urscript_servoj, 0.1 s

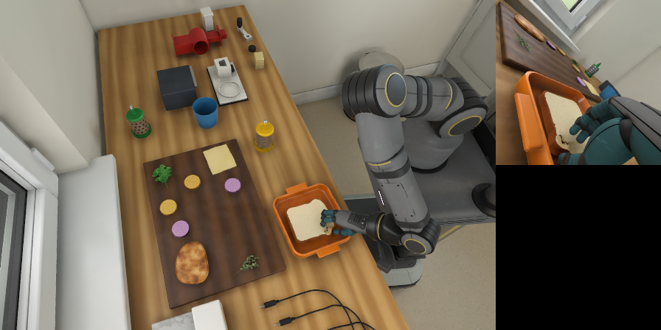R joints -7 59 55 135 81 -98 -9, 303 160 29, 24 -17 -96, 77 -57 29, 24, tips 13 21 104, 18 58 105, 3 58 105. Torso joints 521. Base. Camera 538 437 800, -4 -53 -85, -100 8 0
servoj([-0.1182, 1.0361, 0.9553, 2.3556, 1.4103, -1.7084, -0.1496])
rq_move(178)
set_thumb([0.013, 0.021, 0.104])
set_index([0.018, 0.058, 0.105])
set_middle([0.003, 0.058, 0.105])
set_torso([0.521])
set_base([0.000, 0.000, 0.0000])

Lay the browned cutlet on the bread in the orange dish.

servoj([-0.1166, 1.0309, 0.9624, 2.3566, 1.4167, -1.7100, -0.1530])
rq_move(176)
set_middle([0.003, 0.057, 0.106])
